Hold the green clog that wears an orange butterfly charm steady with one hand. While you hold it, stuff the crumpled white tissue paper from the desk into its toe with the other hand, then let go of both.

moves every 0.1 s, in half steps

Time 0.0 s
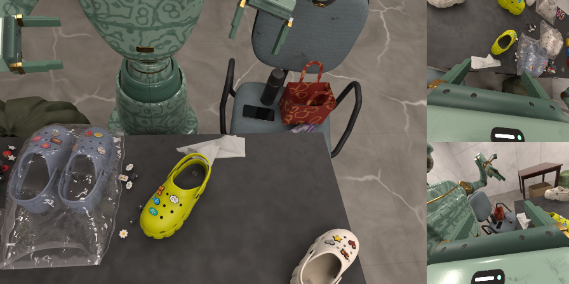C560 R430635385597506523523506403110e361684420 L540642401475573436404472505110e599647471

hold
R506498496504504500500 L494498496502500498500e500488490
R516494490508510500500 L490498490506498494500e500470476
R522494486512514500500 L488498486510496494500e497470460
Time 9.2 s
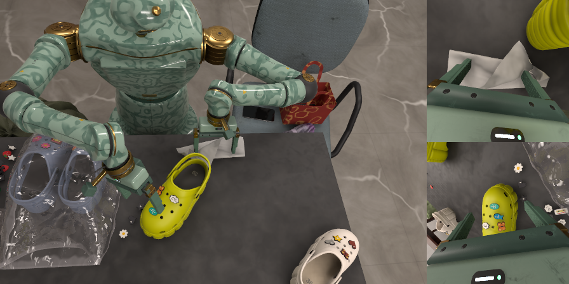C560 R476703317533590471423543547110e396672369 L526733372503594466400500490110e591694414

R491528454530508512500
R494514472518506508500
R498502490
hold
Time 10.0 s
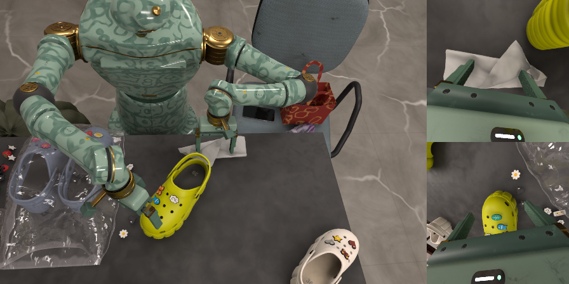C560 R476706311528594481423534553110e408672369 L526733373503594466400500490090e591694414

L500500500500500500490
L498500502500500500490
L500498502500500500490
L500498502500500500490
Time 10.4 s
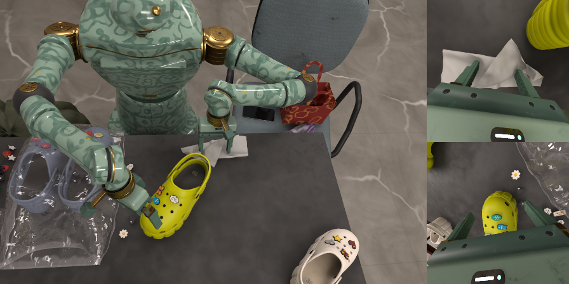C560 R476706311528594481423534553110e408672369 L526733372503594466400500490070e591694414

L500498500500500500490
L500500500500500500490
L500500502498500500490
L500498502498500500490
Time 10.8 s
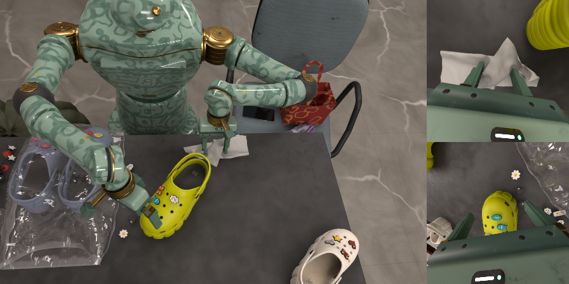C560 R476706311528594481423534553110e408672369 L526733373503594466400500490050e591694414

L500498502500500500490
L500498500500500500490
L500500500500500500490
L500500502500500500490
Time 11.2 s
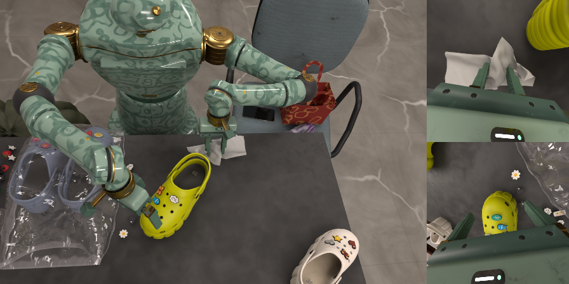C560 R476706311528594481423534553110e408672369 L526733372503594466400500490030e591694414

L498498502500500500490
L498498502500500500490
L500500502500500500490
L500500502500500500490
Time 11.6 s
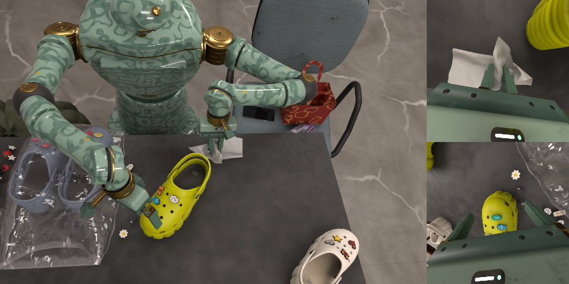C560 R476706311528594481423534553110e408672369 L526733372503594466400500490010e591694414

L500498502500500500491
L500498500500500500495
hold
hold
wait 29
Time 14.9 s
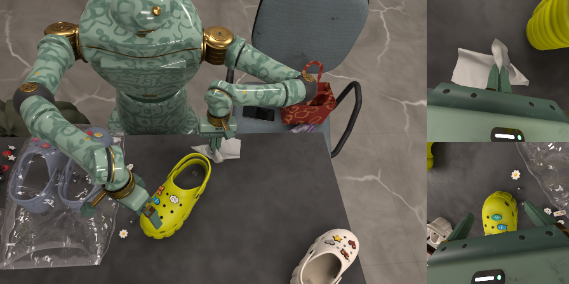C560 R476706311528594481423534553110e408672369 L526733372503594466400500490003e591694414

R512522500 L498456498498504500500
R524544498 L496412496498508500500
R526552498 L492392490496514500500
R522546498 L490392486494520502500
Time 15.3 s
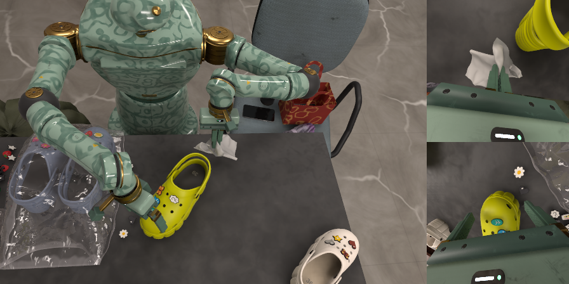C560 R479714311528594481423534553110e410676368 L525718371501593464400499496003e590686413

R518538500500500500500 L488394484492524502500
R514530500 L486394482492524502500
R512526500 L480398474492526502500
R512524500 L475408464490530502500
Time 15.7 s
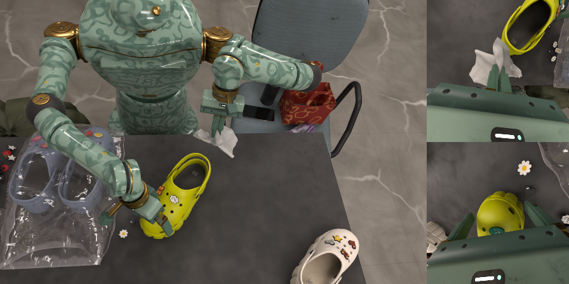C560 R483721310528594481423534554110e413680367 L522696367492591460401498514003e587677411

L471434454490532502500
R502504500500500500486 L465460447488534504500
L459484439488534504500
R500500502 L457496433488534504500
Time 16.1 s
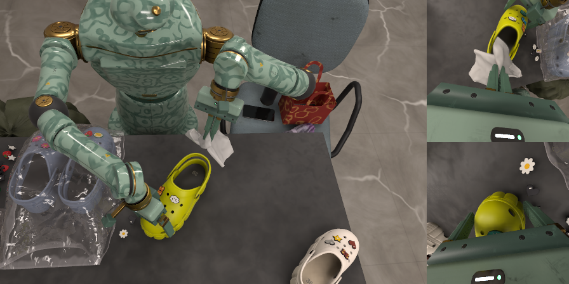C560 R484723310528594481423534554105e414681367 L515686356480588456407498538003e581678403

L455502429488534504500
L457504433488532504500
L471504458492520502500
L488504484
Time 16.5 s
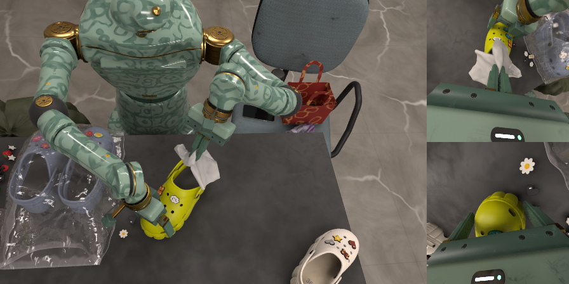C560 R484723310528594481423533554105e414681367 L507687343469584456418499557003e573686393

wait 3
L500498502
hold
hold
L500498502500502500500
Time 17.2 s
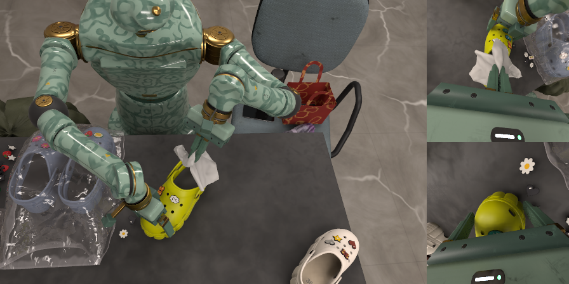C560 R484723310528594481423534554105e414681367 L507687343469584455418500557003e572687393

hold
Le508482510
Le520466522
Le522454528
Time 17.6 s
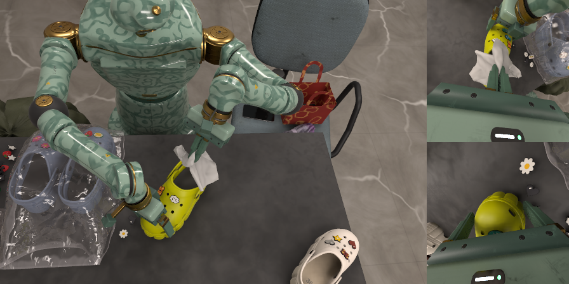C560 R484723310528594481423534554105e414681367 L506687343469584456418500557003e574683395

Le520456528
L502498500e518454530
Le512454528
Le510468522
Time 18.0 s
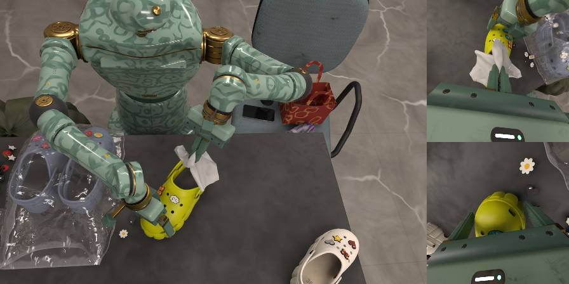C560 R484723310528594481423533554105e414681367 L507687343469584456418500558003e578674401

hold
hold
hold
hold
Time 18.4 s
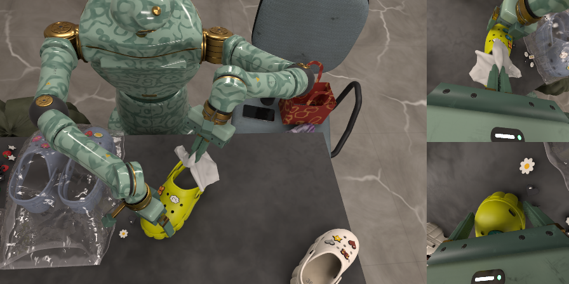C560 R484723310528594481423533554105e414681367 L507687343469584455418500558003e578672403

hold
L498532498498498502500
L494566494
L492578490498500502500
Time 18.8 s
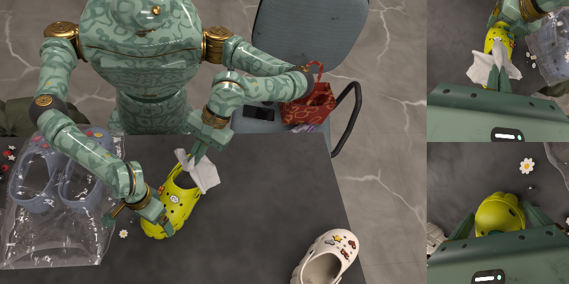C560 R484723310528594481423534554105e414681367 L506694342468583454418500557003e580676402

L492572488496500502500
L490566488496500502500
L488562486496500504500
L482552480494500504500e500532494
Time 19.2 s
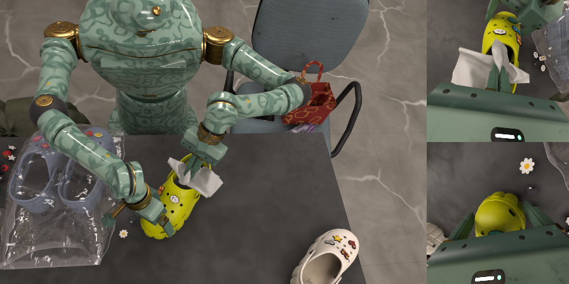C560 R484723310528594481423533554105e414681367 L504708339467581452418500557003e581686401

L478544474492500506500
L475532468490502506500
L473526462490500508500
L471518460488500508500
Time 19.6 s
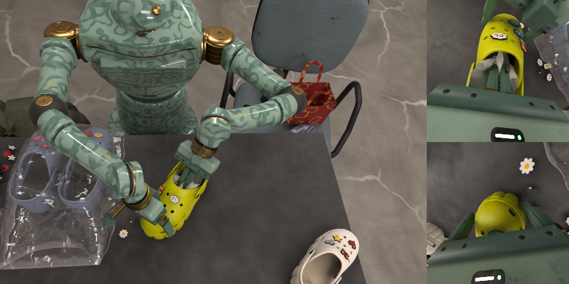C560 R484723310528594481423533554105e414681367 L499716332463577447418500557003e578692398

L471512462488500508500
L473508464488500508500
L475506466490500508518
L484502478
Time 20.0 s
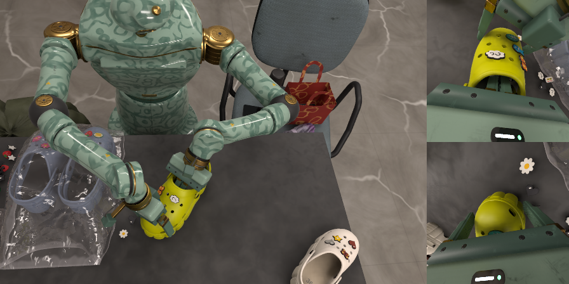C560 R484723310528594481423533554105e414681367 L493719323459570442418500557011e574697394

hold
hold
L502498504500500500504
L512496518504500496500
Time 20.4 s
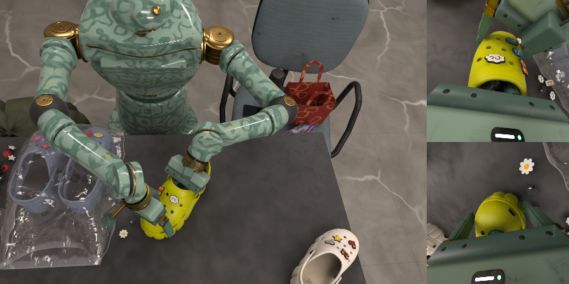C560 R484723310527594481423533554104e414681367 L493719322459569441418500557022e574698394

L525490536510500492506
L533480547514500490500
L535480551518500488504
R500504500500500500490 L537482553522500484500
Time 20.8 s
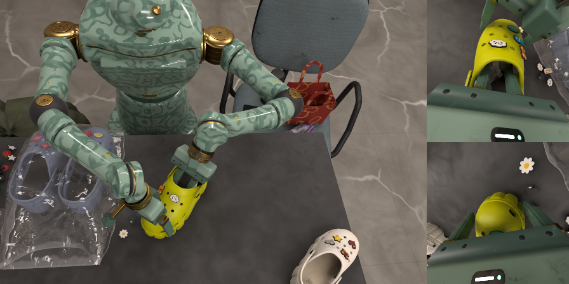C560 R484723310527594481423533554104e414681368 L499716331464577448418500557032e578692397

L537480553522500484500
L523486534516500490500
hold
L500500502502500498500
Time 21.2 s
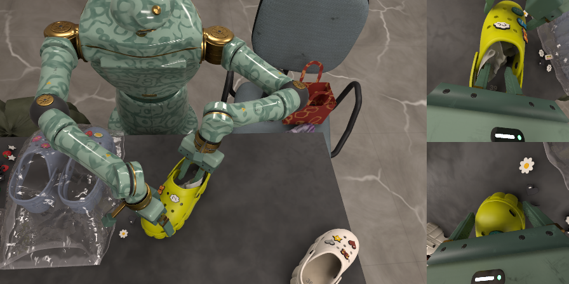C560 R484723310527594482423533554103e415681368 L504714338469584456418499557032e579687399

L500500502
hold
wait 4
L498498500
hold
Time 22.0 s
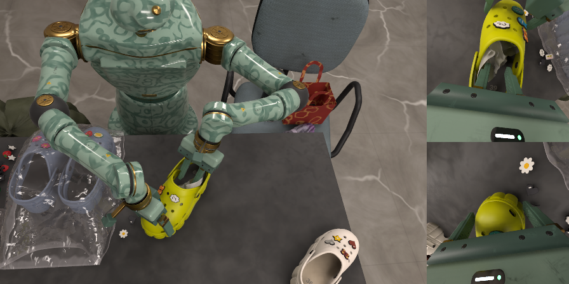C560 R484723310527594482423533554103e415681368 L504714338470585456418500557032e579687399

hold
hold
L506500506510500492500
L512502512520500486497
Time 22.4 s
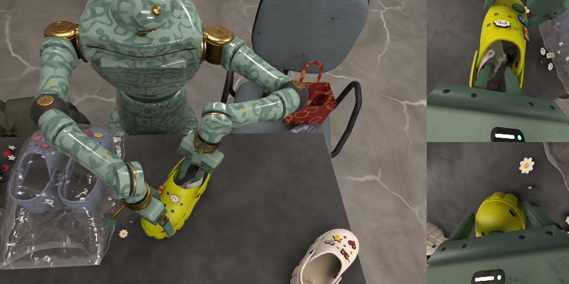C560 R484723310527594482423533554103e415681368 L504714339473588460418500557032e578686398

L516504512524500482500
L516506512522500484497
L514514508518500486500
L508520502512500492490
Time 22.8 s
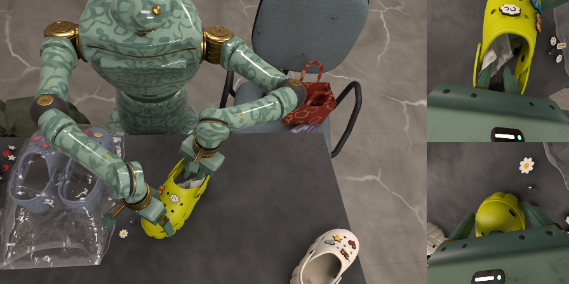C560 R484723310527594482423533554103e415681368 L507716341482595474418500557017e575681396

L490514484496500502500
L473508466482500512497
L463506457474500518500
L461506455472500520500e502536496
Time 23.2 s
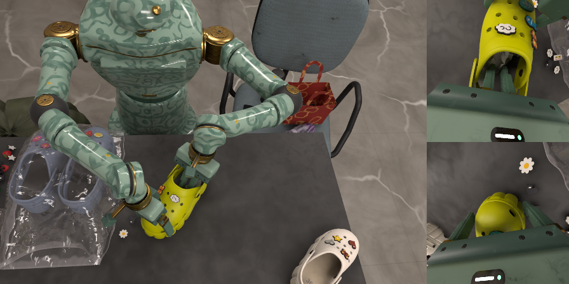C560 R484723310527594482423533554103e415681368 L502719333474589463418500557013e573686394

L461506457470500522500e502538498
L461506457470500522500
L465504457470500522500
L471500466474500518504
